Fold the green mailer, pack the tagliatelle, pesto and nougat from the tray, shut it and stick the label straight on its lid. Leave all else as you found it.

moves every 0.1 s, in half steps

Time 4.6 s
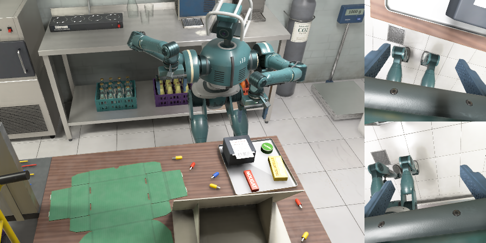C540 R486731577500600501402500482110e444695636 L581755554500600500402500481110e638718600

hold
R500496500 L500496500
R500484500e500484500 L500484500e500484500
R500468500e500468500 L500468500e500468500
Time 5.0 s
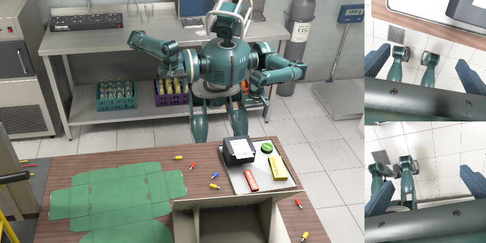C540 R486729577500600501402500482110e444693636 L581753554500600500402500481110e638717600

R500454500e500456500 L500454500e500456500
R500446500e503452500 L500446500e498450501
R500450500e503454500 L500450500e498452501
R500458500e500458500 L500458500e500458500
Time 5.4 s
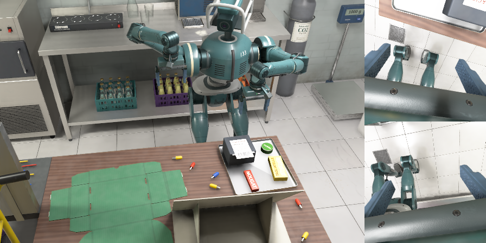C540 R486718577500600501402500482110e444684636 L581742554500600500402500481110e637707600

R500460500e500458500 L500460500e500460500
R500458500e500458500 L500458500e500458500
R500458500e500458500 L500460500e500460500
R500458500e500458500 L500460500e500458500
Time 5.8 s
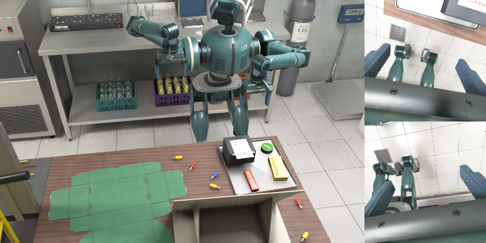C540 R486710577500600501402500482110e444675636 L581733554500600500402500481110e637699600

R500460500e500458500 L500460500e500458500
R500466500e497462500 L500464500e502462499
R500478500e496470498 L500478500e503472498
hold
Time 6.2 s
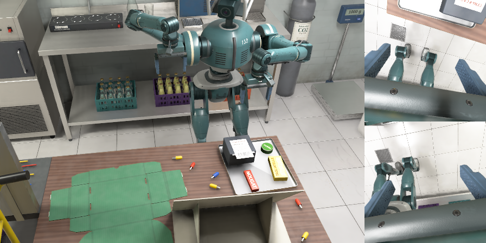C540 R486703577500600500402500482110e444667636 L581727554500600500402500481110e638691600

hold
hold
hold
hold
R500500500 L500498500
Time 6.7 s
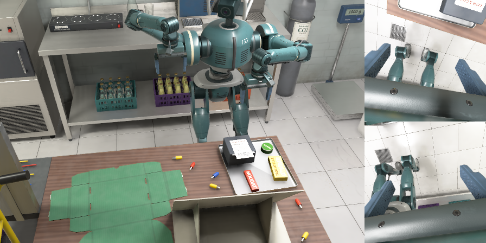C540 R486704577500600501402500482110e444667635 L581727554500600500402500481110e638691600

B501498500
B502495499
B502492499
B503489498
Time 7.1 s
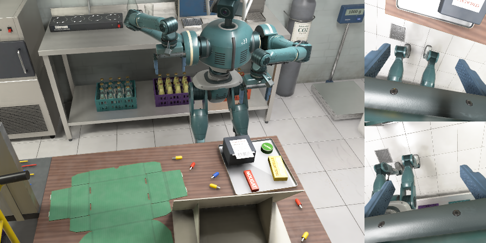C540 R485704576500600501402500482110e442667635 L579727554500600500402500481110e636691599

B504486498
B505484497
B506481497
B507479497
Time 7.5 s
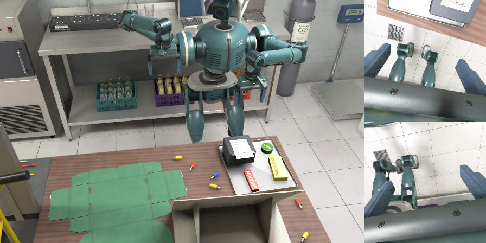C540 R478704573500600501402500483110e436667633 L572727550500600500402500481110e629691595

B507476497
B508474496
B508472496
B509470496
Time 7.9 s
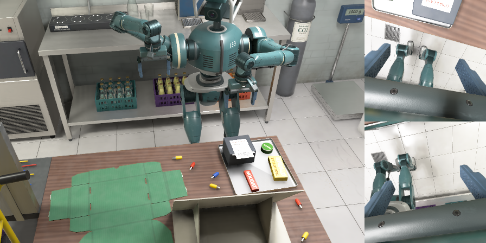C540 R467704569500600501401500484110e425667629 L561727545500600500402500483110e619691589

B510468495
B510466495
B511465495
B511463494
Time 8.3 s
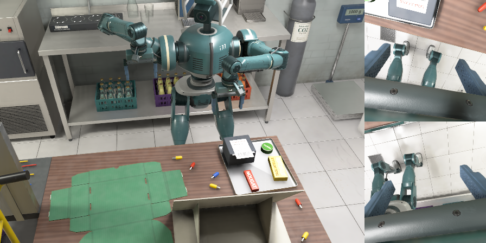C540 R452704564500600501401500485110e412667624 L546727538500600500401500484110e604691581

B512462494
B512460494
B512460494
B512459494
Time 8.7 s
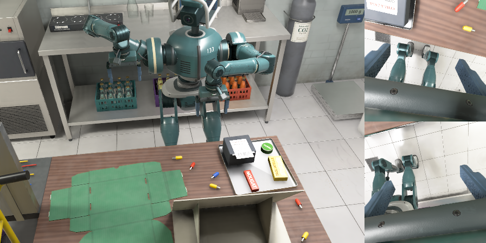C540 R435704558500600501401500487110e396667619 L528727530500600500401500486110e588691573

B512459494
B512459494
B512459494
B513458494
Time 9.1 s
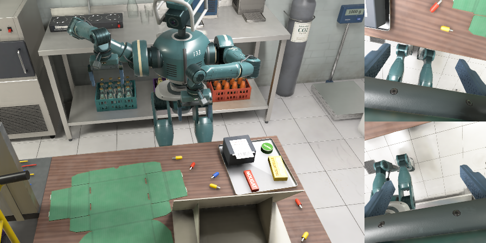C540 R417704552500600501401500489110e379667613 L510727523500600500401500487110e570691564

B513458494
B512459494
B512460494
B512461494
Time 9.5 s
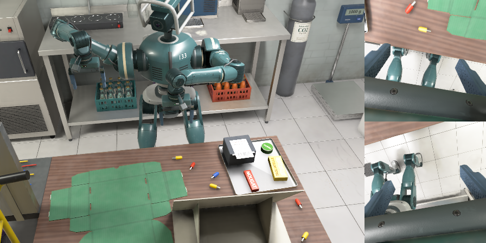C540 R399704546500600501400500490110e362667608 L491727515500600500401500489110e552691556

B512462494
B511464494
B510465494
B510466495
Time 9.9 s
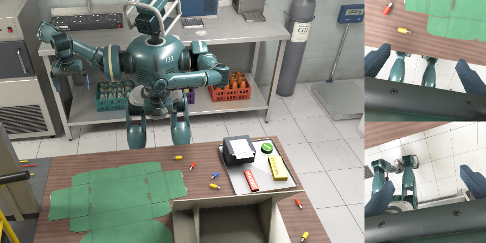C540 R383704541500600501400500492110e346667604 L474727509500600500400500491110e535691548

B510468496
B509470496
B508472496
B508474496
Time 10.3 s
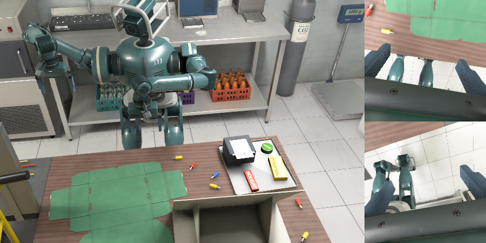C540 R370704537500600501400500493110e333667601 L461727504500600500400500492110e522691542

B507477496
B506479496
B506482497
B505484498
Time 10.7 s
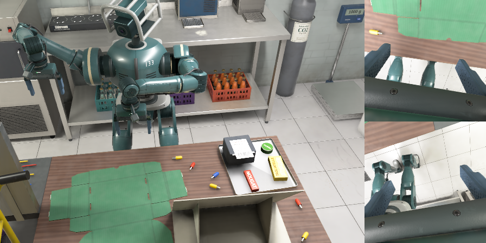C540 R360704535500600501400500494110e324667599 L451727501500600500400500493110e512691538

B504487498
B503489499
B502493499
B501495499
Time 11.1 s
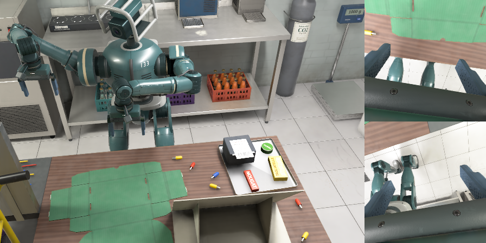C540 R354704533500600501400500495110e320667597 L445727499500600500400500494110e507691536

hold
hold
hold
hold
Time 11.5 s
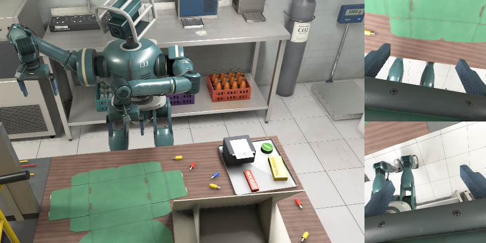C540 R354704533500600501400500495110e319667597 L444727499500600500400500494110e507691536

hold
R502502499500502497500
R504504499498506491500
R508508497499510486500e493510508
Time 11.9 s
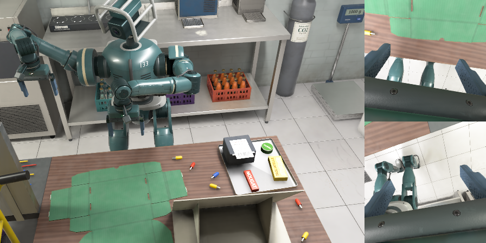C540 R354704533502600500400502497110e318668598 L444727499500600500400500494110e507691536

R512510496498514478500e491512512
R518510494497518474500e487516513
R521510491497522467500e483524514
R524510489499526460500e481528515
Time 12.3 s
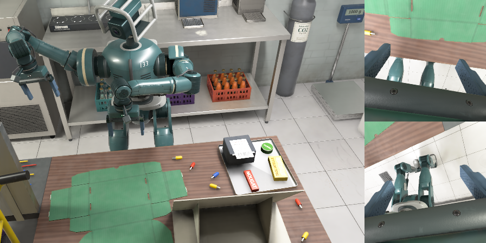C540 R357706532517598498402517507110e316671600 L444727499500600500400500494110e507691536

R529506485501530453500e481532515
R532502480502534448500e478538514
R536496474506538442500e477544513
R538488470511542436500e477550510
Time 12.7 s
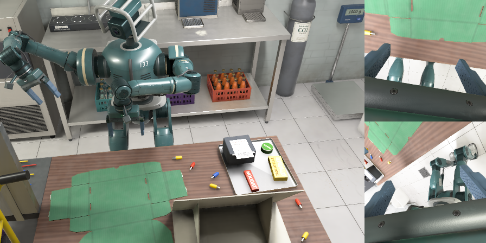C540 R364707528553584490422553532110e312679603 L444727499500600500400500494110e507690536

R534480463514544430500e478554507
R531472455519544424500e478558504
R526466449525544419500e480560500
R518462442533546416500e482566494
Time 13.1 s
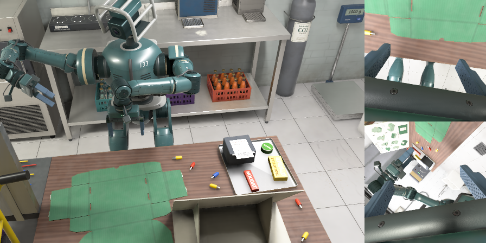C540 R371702521582554479465575556110e307690604 L444727499500600500400500494110e507691536

R511462433542544414500e485566487
R503466426549540411500e488566479
R494476418558536409500e492562473
R491488411565532408500e494560464
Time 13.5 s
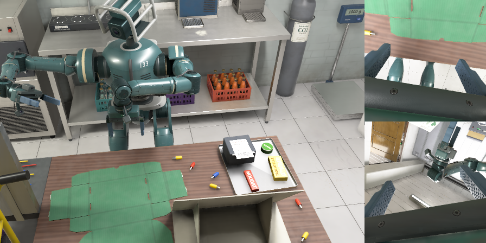C540 R373695504591502458537545581110e305704600 L444727499500600500400500494110e507691536

R492506405572528410500
R498528400579522413500e505556451 Le501500502
R508554400586518415500e508550445
R526574403591514418500e513542439
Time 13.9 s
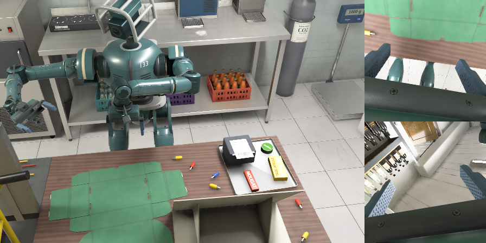C540 R372700484574479437555467576110e306716590 L444727499500600500400500494110e507691536

R543600413596512425500e518532435
R558614424599510435500
R570628437604510441500
R574634452608514446500
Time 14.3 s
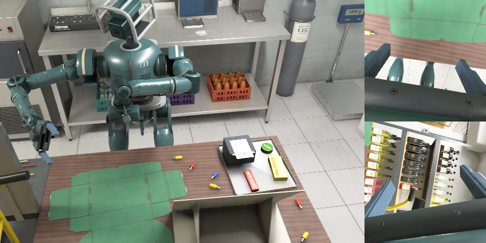C540 R384723468562498421527407524110e310721575 L444727499500600500400500494110e507691536

R568636467611520451500
R548624480612528455500e534478433
R527604492609538460500e535464437
R504578499599548468500e530456448
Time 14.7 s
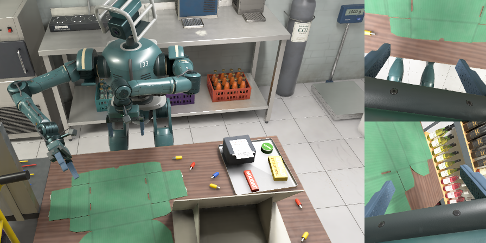C540 R395746463554536424496411454110e317718561 L444727499500600500400500494110e507690536

R489556506590554472500e528456455
R479534512581558477500e529452462 Le500500500
R474518518573560483500e528450468
R470506523567562488500e527448473
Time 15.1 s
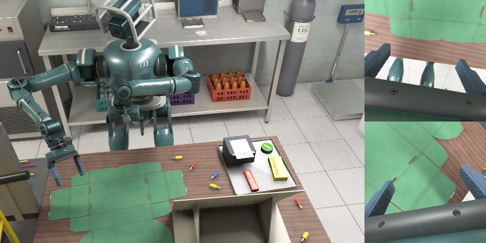C540 R391757465535575444451463421110e323708553 L444727499500600500400500494110e507691536

R466500532562562492500e525446480
R464494538556558497500e523446487
R464488541550554502500e523448490
R464486541545550505500e519458492
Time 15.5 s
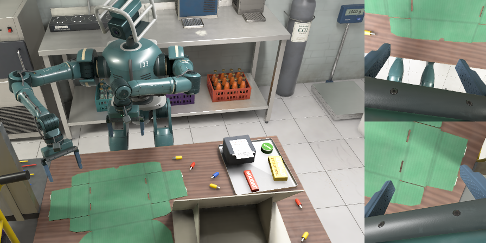C540 R384756473517593467420494440110e328697550 L444727499500600500400500494110e507691536

R464484541541544506500e519458495
R465484540533538507500e516464498
R470480536529532508500e513468500
R475482533525526509500e512476499
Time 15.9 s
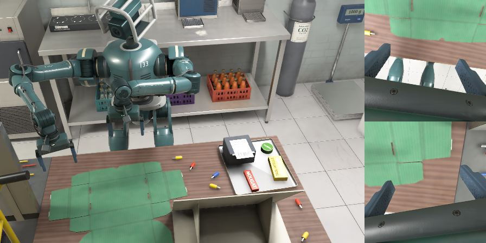C540 R377752481506599488406501466110e331690550 L444727499500600500400500494110e507691536

R478484527519522508500e510478500
R483488521515516506500e508482501
R488490514510512503500
R495494507
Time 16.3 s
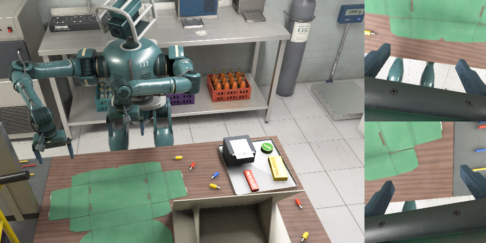C540 R373749486501600499402500478110e332686550 L444727499500600500400500494110e507691536

R498498501501502502500
R500500500
hold
hold
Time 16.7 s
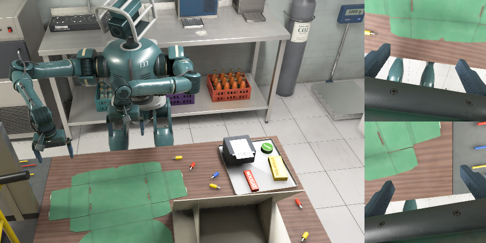C540 R373749486500600500402500479110e333686550 L444727499500600500400500494110e507691536

R500510500500500500460 L514520505500498500460
R500522500500500500460 L532544508500496500460
R500536500502500499460 L550566512500494500460
R500542500500500500460 L558576516500492500460
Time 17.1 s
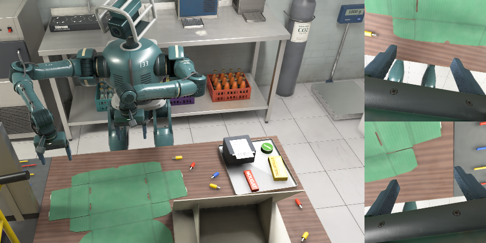C540 R373752486500600500402500479092e332687549 L448733500500600500400500492090e514695536

R500544500500500500460 L560582519502492499460
R500544500500500500460e502512493 L562584517502492499460
R502544499500500500460e504512492 L562584517500492500460
R502544499500500500460e502514493 L562584517500492500460
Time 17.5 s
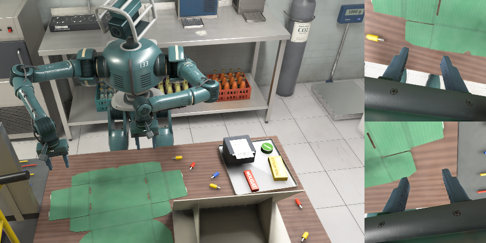C540 R373762486500600500402500479051e332691548 L463753504500600500401500485049e528704540

R500544500500500500460e501514494 L562582517500492500460
R499544498500500500460 L559580517500494500460
R500538500500500500468 L550568515500494500500
R500528500 L539554510
